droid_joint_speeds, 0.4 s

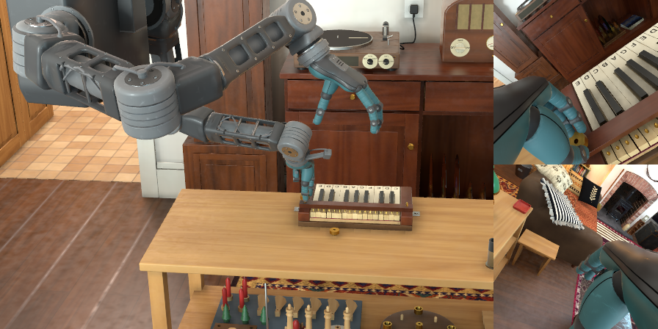R joints 82 31 -75 101 -129 87 -113, 587 -60 465, 0 0 -100, 100 0 0, 96, tips 15 -12 123, 21 106 124, 4 106 125, -13 107 122. L joints -9 13 -5 99 -24 -100 105, 368 387 81, 1 0 -100, 19 -98 0, 16, tips 15 -30 124, 24 -60 125, 6 -63 125, -10 -43 56. Torso joints 515. Base. Camera 947 -1532 1019, -33 86 -39, 94 35 -4

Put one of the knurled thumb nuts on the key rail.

[0.00, 0.00, 0.00, 0.00, 0.00, 0.00, 0.00, 0.00, 0.000, 0.000, 0.000, 0.000, 0.000, 0.000, 0.000, 0.000, 0.000, 0.000, 0.000, 0.000, -0.02, 0.01, 0.01, 0.00, 0.00, 0.02, 0.00, 0.98, 0.000, 0.000, 0.000, 0.000, 0.000, 0.000, 0.000, 0.000, 0.000, 0.000, 0.000, 0.000, 0.000, 0.000, 0.000, 0.000]
